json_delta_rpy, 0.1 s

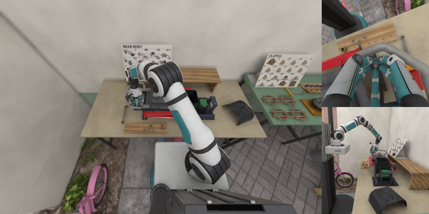R 492 378 200, -37 0 -93, 89 28 -36, 20, tips 0 -18 146, 18 -6 147, 11 15 147, -11 15 147, -18 -6 147. Base. Head 0 57. Camera 13 189 906, 54 0 -84, 0 -100 0

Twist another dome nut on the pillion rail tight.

{"arm": {"rotation": {"roll": 4.3, "pitch": -0.4, "yaw": 10.1}}}
